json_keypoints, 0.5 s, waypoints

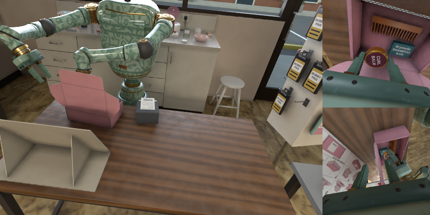R 619 -165 232, -4 57 -82, -100 -7 0, 40. L 551 -26 114, 24 1 -97, -5 100 -1, 55. Base. Camera 1264 559 686, -80 -20 -57, -29 95 8
{"right": {"points": [623.6, -233.3, 330.5, 648.8, -163.2, 231.6, 588.4, -167.6, 231.7]}, "left": {"points": [521.5, -27.4, 230.3, 548.5, 10.8, 113.6, 552.6, -63.6, 114.0]}, "base": [0.0, 0.0, 0.000]}

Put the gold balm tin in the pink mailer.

{"right": {"points": [623.8, -233.9, 330.1, 648.9, -163.7, 231.3, 588.5, -168.1, 231.4]}, "left": {"points": [527.8, -26.1, 196.2, 554.2, 9.1, 79.3, 558.1, -60.4, 79.9]}, "base": [0.1, 0.1, 0.000]}
